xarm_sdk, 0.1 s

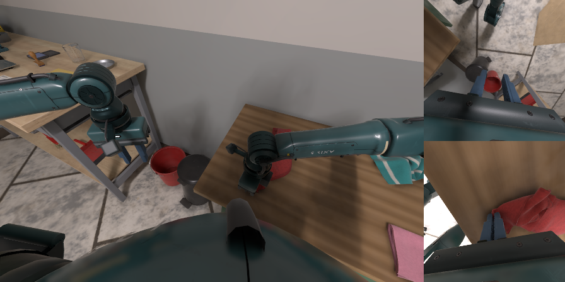R 364 -74 816, 6 -4 -100, 92 -39 7, 3. L 334 252 948, 0 0 -100, -27 96 0, 34. Base. Camera 109 11 1294, 67 10 -73, 15 -99 0
right.set_servo_cartesian([363.9, -73.9, 815.7, 175.9, 0.9, 66.9])
right.set_gripper_position(24)
left.set_servo_cartesian([334.3, 252.2, 947.7, 179.8, -0.2, -164.5])
left.set_gripper_position(262)
base.move(0.0, 0.0, 0.0)

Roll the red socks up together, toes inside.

right.set_servo_cartesian([352.8, -71.6, 815.9, 177.2, 0.6, 67.7])
right.set_gripper_position(1)
left.set_servo_cartesian([333.7, 252.6, 947.9, 179.9, -0.1, -164.5])
base.move(0.1, -0.1, 0.0)
